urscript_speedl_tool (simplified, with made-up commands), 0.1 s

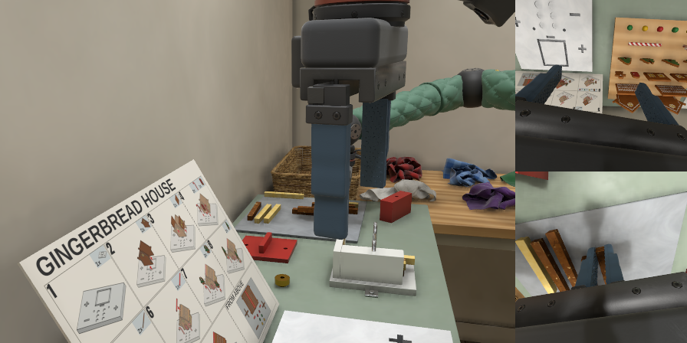R 209 412 1177, 0 100 0, -23 0 -97, 12. L 71 106 340, 0 100 0, -43 0 -90, 110. Base. Camera 453, 0 25 97, 100 2 0

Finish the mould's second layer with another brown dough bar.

right: speedl(in_tool([0.111, 0.157, -0.091, 0.00, 0.02, 0.05]), a=5)
right: rq_move(229)
left: speedl(in_tool([0.004, 0.001, -0.001, 0.00, 0.00, 0.00]), a=5)
left: rq_move(0)
set_base([0.000, 0.000, 0.00])
